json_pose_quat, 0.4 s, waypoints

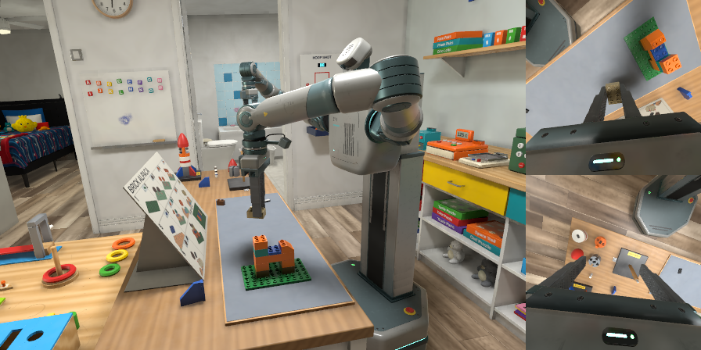R 363 -470 1050, 0 0 -100, 0 100 0, 128. L 599 289 890, 0 -1 -100, 56 83 -1, 30. Base. Camera 858 1078 1224, -32 -91 -27, -94 34 -5
{"right": {"position": [0.363, -0.470, 1.050], "rotation": [0.001, 0.000, -1.000, -0.001], "gripper": 0.128}, "left": {"position": [0.599, 0.289, 0.890], "rotation": [0.001, 0.295, 0.955, -0.006], "gripper": 0.030}, "base": [0.000, 0.000, 0.000]}

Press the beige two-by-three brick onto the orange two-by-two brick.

{"left": {"position": [0.639, 0.400, 0.909], "rotation": [0.001, 0.132, 0.991, -0.002], "gripper": 0.000}}
